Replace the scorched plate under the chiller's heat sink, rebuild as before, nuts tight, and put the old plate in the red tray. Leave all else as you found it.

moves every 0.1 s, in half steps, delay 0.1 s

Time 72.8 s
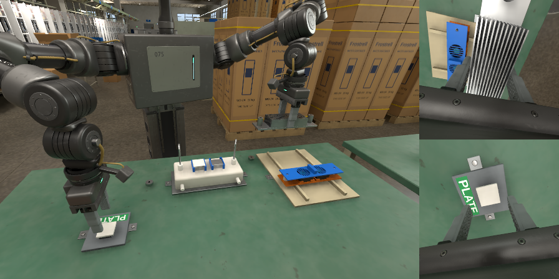C530 R432606330500600499521499402058e378513345 L563572406500600500480500598054e585485461

hold
hold
R498516499
R498530499500498500496
R498540499
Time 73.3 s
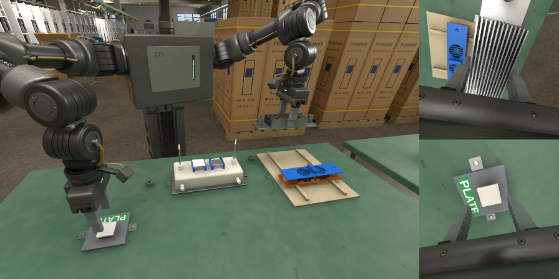C530 R432606330500600500521500402058e378514345 L563572406500600500480500598054e585485461

R500540500
R500538500
R500532500
R500518500
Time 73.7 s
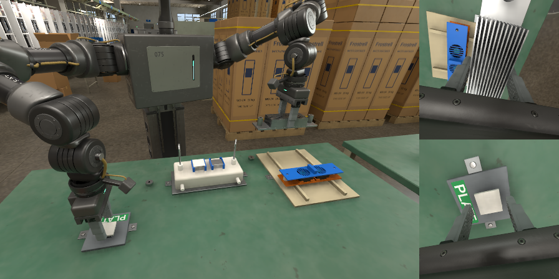C530 R432614330500600500522500402054e379519344 L563572406500600500479500598054e585485461

hold
hold
R499498502500500500496
hold
hold
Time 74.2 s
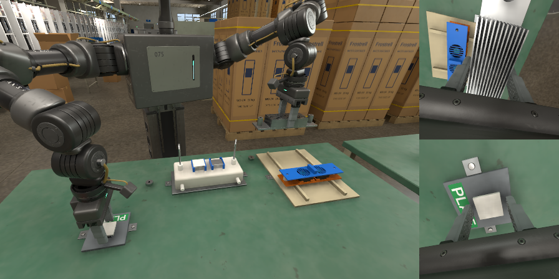C530 R432617330500600500521500402054e380520344 L563572406500600500479500598054e585485461

hold
R500500500500500500496
hold
R500500500500500500496
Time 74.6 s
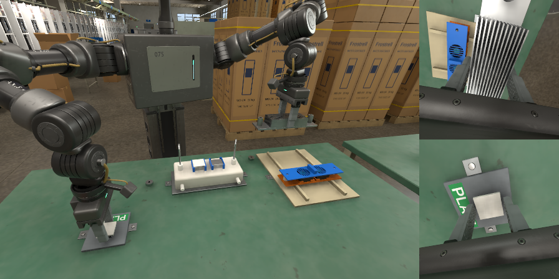C530 R432617330500600500521500402046e380520344 L563572406500600500480500598054e585485461

hold
R497498501500500500496
hold
R500500500500500500496
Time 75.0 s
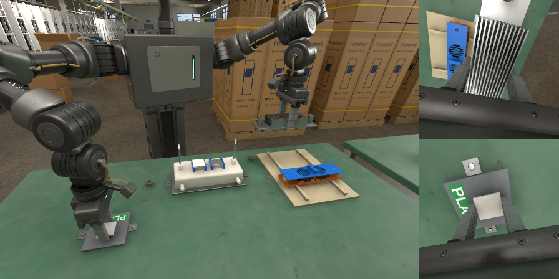C530 R432617330500600500522500402039e380520344 L563572406500600500480500598054e585485461

R500500500
R500500500500500500496
hold
hold
R499482502
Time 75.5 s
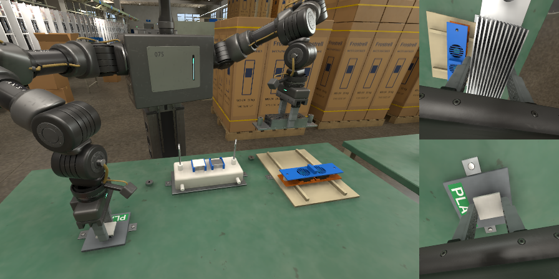C530 R432617330500600500521500402039e380520344 L563572406500600500480500598054e585485461

R499462502
R503428503
R506404511e493436510
R522386531e507410514
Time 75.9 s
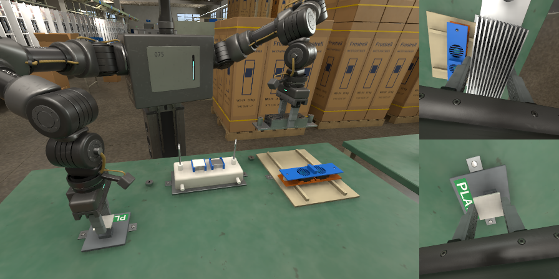C530 R433608330500600500521500402039e379517344 L563572406500600500479500598054e585485461

R537390557e522406516
R554408584e541410517
R564428601e555426514
R573440609e571440513
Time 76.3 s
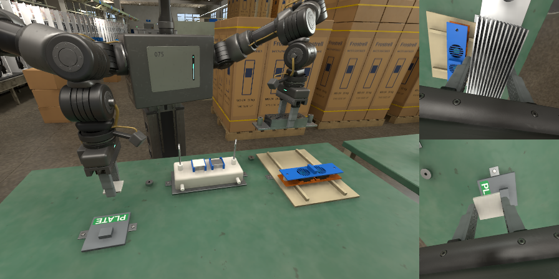C530 R440588342500600499521499402039e382499347 L563572406500600500479500598054e585485461

R582448609e584450512
R591458604e600456516
R602466598
R614478590
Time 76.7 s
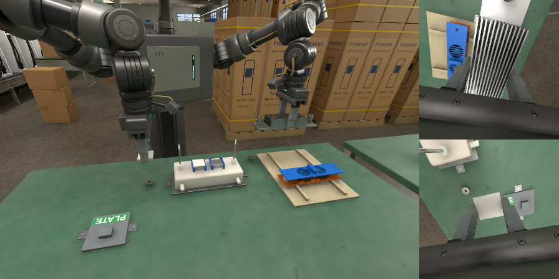C530 R456578362500600500521500402039e398488350 L563572406500600500480500598054e585485461

R623488578
R626496571
R628498567e630498546
R623500563e623498554
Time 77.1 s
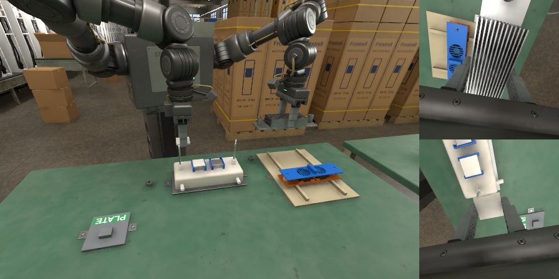C530 R480576377499600500521500402039e423486356 L563572406500600500479500598054e585485461

R615504557
R591522547
R564544534
R532578516
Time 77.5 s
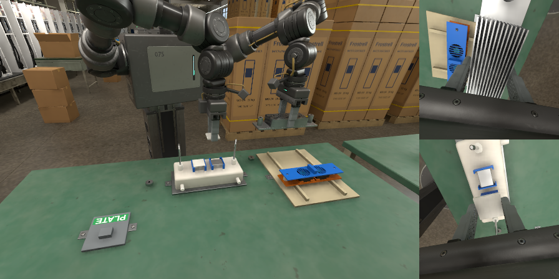C530 R501578388499600500521500402039e446487366 L563572406500600500479500598054e585485461

R511598505
R500598500e522564490
R498578499
R499550502
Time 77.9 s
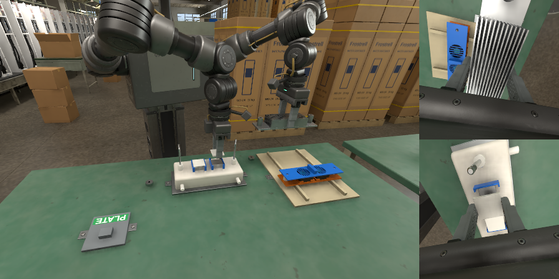C530 R504596389500600500521501402039e453499366 L563572406500600500480500598054e585485461

R499530502
R498520499
R498516499
R500510500
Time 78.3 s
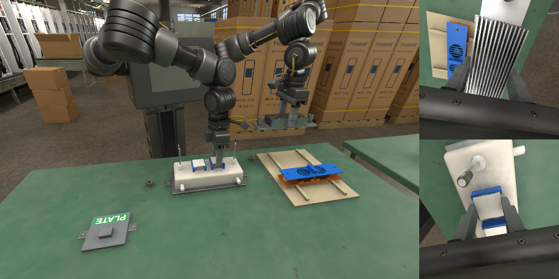C530 R504603389500600500521500402039e455505365 L563572406500600500480500598054e585485461

R500502500
hold
hold
R500500500500500500513
hold
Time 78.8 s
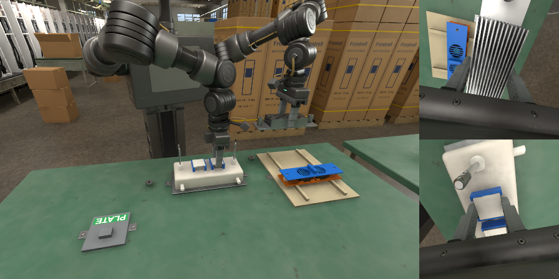C530 R504603389500600500521500402039e455506365 L563572406500600500480500598054e585485461

hold
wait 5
R497498501
hold
hold
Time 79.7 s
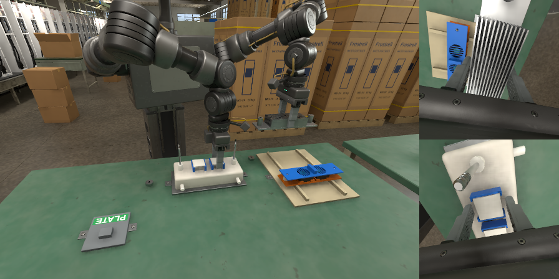C530 R504603389500600500521500402052e455506365 L563572406500600500479500598054e585485461

hold
R498482499
R497462501
R499426502
R497402501
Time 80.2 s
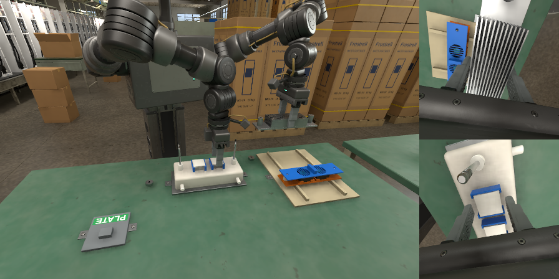C530 R504600389500600500521500402052e454503365 L563572406500600500480500598054e585485461

R494392499498492499500e472418514
R483406499500478500500
R461432494500446500500
R440460488500414500500
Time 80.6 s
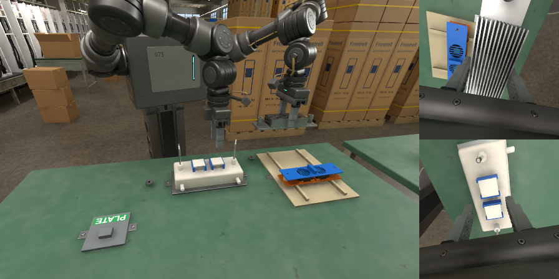C530 R503581389500600500527499404052e449489367 L563572406500600500480500598054e585485461

R420484484500390500500
R414494483502382501500e430470477 L496496498
R411500484499378502500e429472478 L484496496
R413500485499376502500e430478481 L466496492
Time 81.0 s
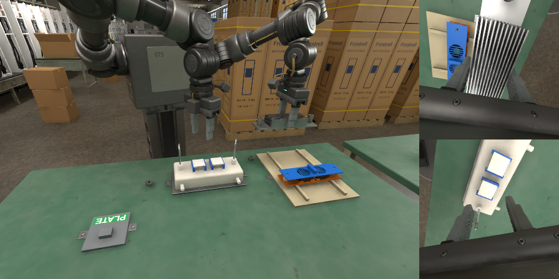C530 R489576386501600500581500441052e436482363 L563572406500600500479500598054e585485461

R413500485500374500500e426486480 L439496485
R412500482500374500500e423488481 L412496476
R412500482500374500500e421492482 L387496469
R414504483500374500500e423498482 L373496466
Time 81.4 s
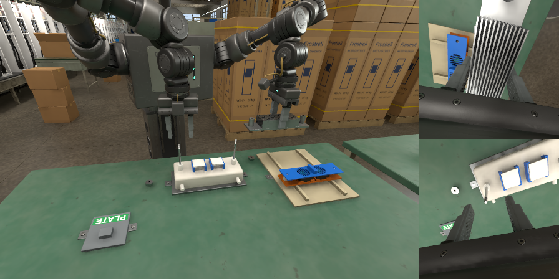C530 R472576383500600500598500521052e422478359 L553572403500600500479500598054e581484455

R419508485499374502500e429504483 L367496465
R426514486499374502492e435512483 L367496465
R436524488499376502500e447522482 L369498466
R446532490502374501500e457530479 L371496467
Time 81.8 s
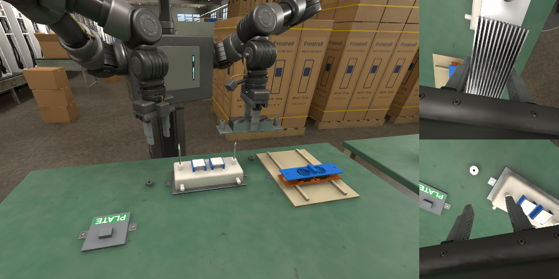C530 R456578380500600500549500587052e408479356 L527572396500600500479500598054e567483440

R457544493500374500500e473540476 L377498467
R466554492500374500500e487548475 L391500471
R477564497500376500500e500560474 L420512479
R487572499500376500500e511566474 L447522486
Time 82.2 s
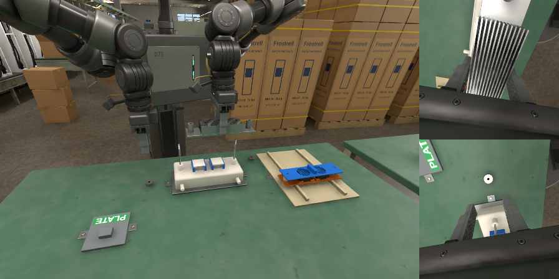C530 R447586378500600500467500594044e401486351 L503572390500600500479500598054e549483427

R496580500500376500500e520574474 L475532494
R500578500500384500500 L492530499
R500564500500406500500 L499520502
R499546502498432499500
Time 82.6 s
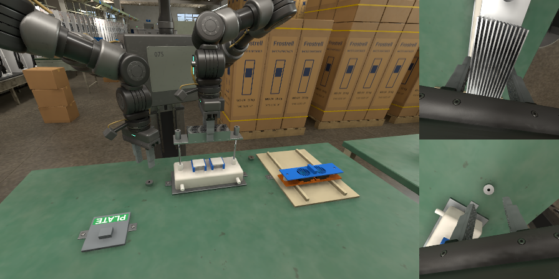C530 R446601378500600501408500540044e404500346 L496577388500600500479500598054e543486422

R500522500498464499500
R499508502498486499500
R500500500500498500500 L502496501
hold
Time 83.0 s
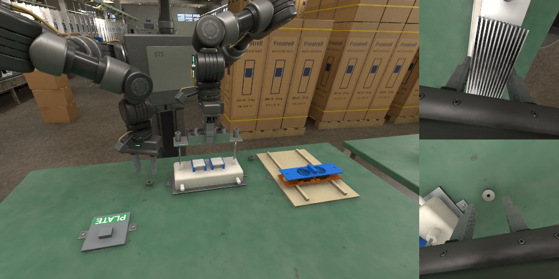C530 R445607378500600500400500510044e406507345 L496579388500600500480500598054e543487422

R500498500
hold
hold
L499502502
L499510502
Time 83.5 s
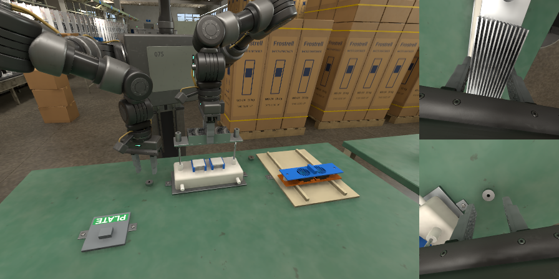C530 R445607378500600500400500510044e405507345 L496579388500600500479500598054e543487422

L499518502
L500524500
L500538500
L500554500
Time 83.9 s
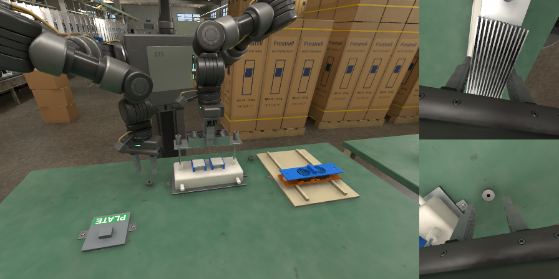C530 R445607378500600500400500510044e405507345 L496582388500600500480500598054e543490420

L499564502
L500560500
L500546500
L499532502
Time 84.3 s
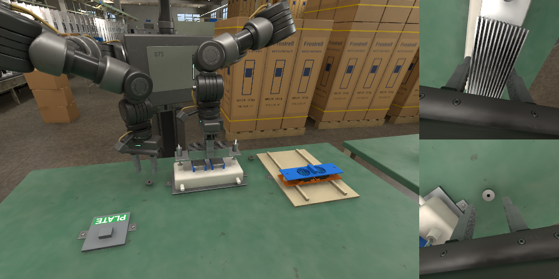C530 R445607378500600500400500510044e405507345 L496594388500600500479500598054e544499417

L499522502
L499516502e495510496
Le496502498
hold
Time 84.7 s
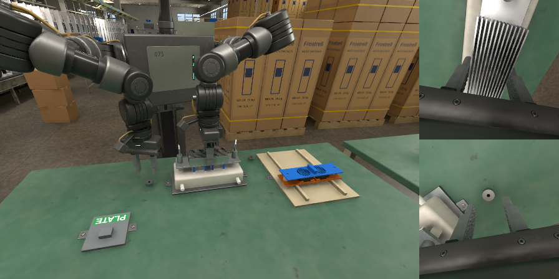C530 R445607378500600500400500510044e405507345 L496600388500600500479500598054e543503416

hold
L500500500500500500518
hold
hold
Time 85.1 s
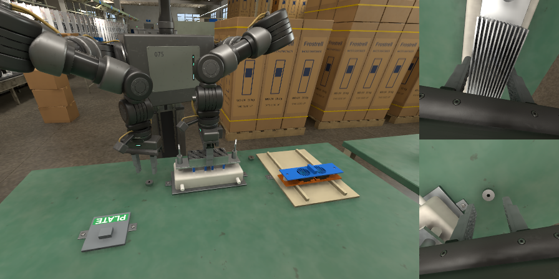C530 R445607378500600500400500510044e405507345 L496600388500600500480500598062e543502416

L499498502
hold
L500496500
L502484501
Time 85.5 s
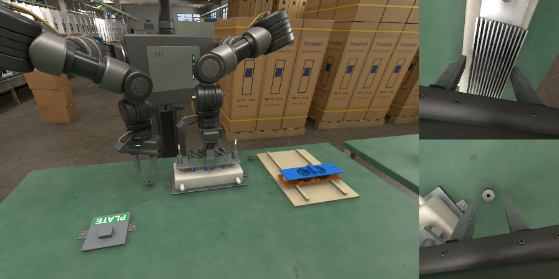C530 R445607378500600500400500510044e405507345 L496600388500600500480500598072e543502416

L502464501
L502430501
L504406502e504430528
L521404502e515428537
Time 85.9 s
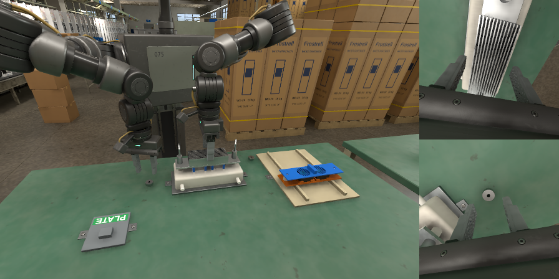C530 R445607378500600500400500510044e405507345 L496590388500600500480500598072e543498417

L544418504e530442541
L580448506e558464547
L612474508502498501500e578480552
L634492511
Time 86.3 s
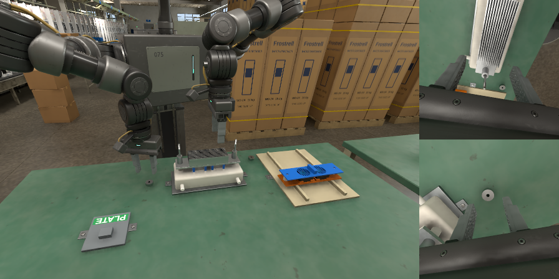C530 R445607378500600500400500510044e405507345 L507576389500600500480500598072e549486425

L643498511
L644502509
L643508506498500499504
L643516502e562512553
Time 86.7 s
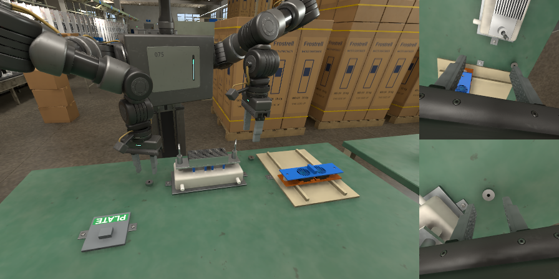C530 R445607378500600500400500510044e405507345 L534576391500600500479500598072e566486437

L642526497
L642534493501498498500
L637540489
L634544487
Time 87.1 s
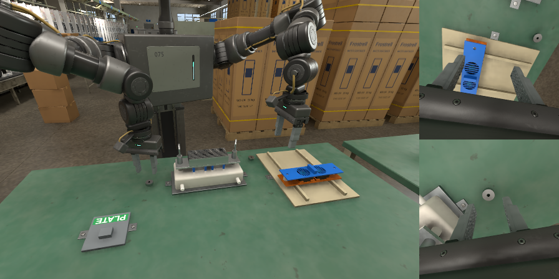C530 R445607378500600500400500510044e405507345 L562582390500600500478500598076e577490445

L625548488
L599560492e521558496
L569570492e517562492
L535568495e509552489
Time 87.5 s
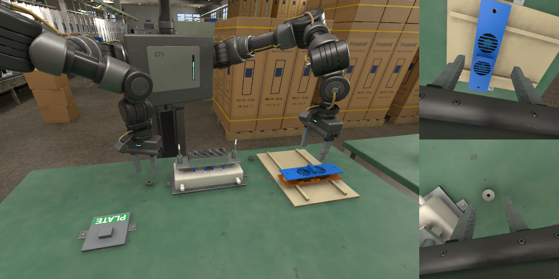C530 R445607378500600500400500510044e405507345 L585592388500600500478500598076e582499446

L514552497
L501528498
hold
hold
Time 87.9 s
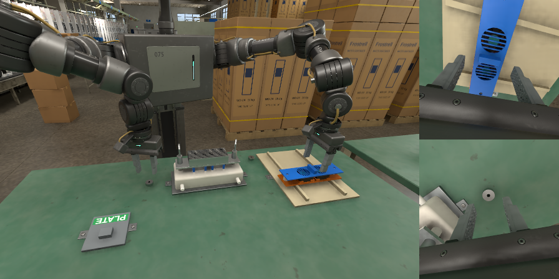C530 R445607378500600500400500510044e405507345 L588601388500600500478500598076e584507445

hold
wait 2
L500510500
L501524503500500500496
L501544503
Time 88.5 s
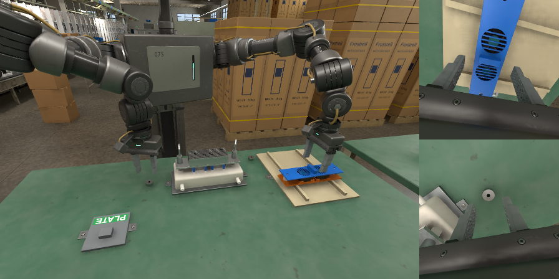C530 R445607378500600500400500510044e405507345 L588601387500600500478500598076e584507444

L502558501
L500560500
L500550500
L500536500
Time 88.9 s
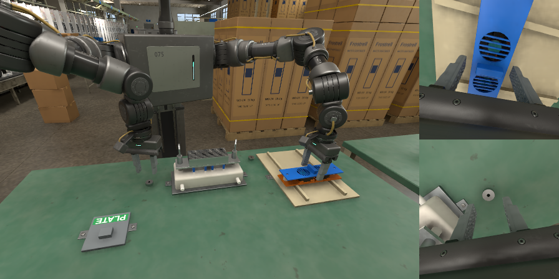C530 R445607378500600500400500510044e405507345 L588611388500600500478500598072e584514443

L500526500
L500514500
hold
hold
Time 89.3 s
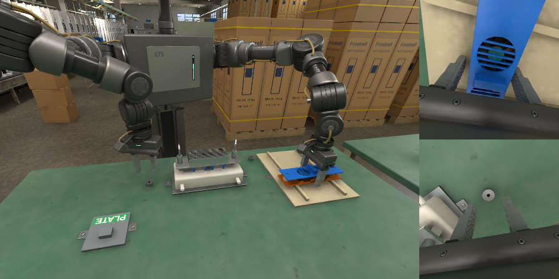C530 R445607378500600500400500510044e405507345 L588617388500600500478500598072e584518442

L499498502500500500460
L500498500500500500460
L500500500500500500460
L500500500500500500460
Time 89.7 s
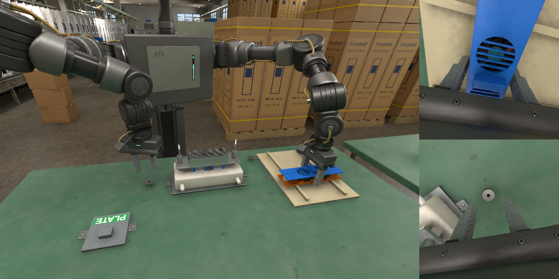C530 R445607378500600500400500510044e405507345 L588617388500600500478500598057e584518442

L500500500500500500490
L500500500500500500490
L500500500500500500490
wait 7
L502502501
hold
hold
L500488500
L500472500
L500446500
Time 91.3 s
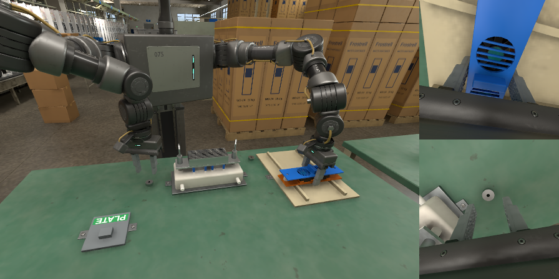C530 R445607378500600500400500510044e405507345 L588617388500600500478500598057e584518442

L496424500
L482398501
L466388503
L439390507
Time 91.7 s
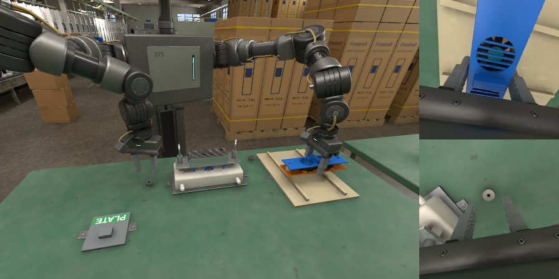C530 R446607378500600500400500510044e405507345 L587603388500600500478500598057e584509445

L414400509
L391414510
L379426509e467436495
L370444506e455436483
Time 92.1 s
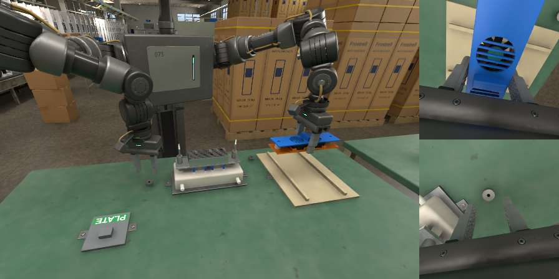C530 R446607378500600500400500510044e405507345 L572584389501600500478500598057e582497447

L364456503e449448472
L358474501e447470460
L357486498e444486452
L357494494e435492444
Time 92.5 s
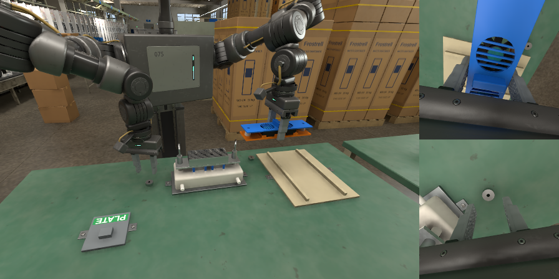C530 R445607378500600500400500510044e405507345 L547575390501600500478500598057e573487443

L358498492e428494444
L360498493e422496443
L363498496499502502500e419498446
L380498495e424500453
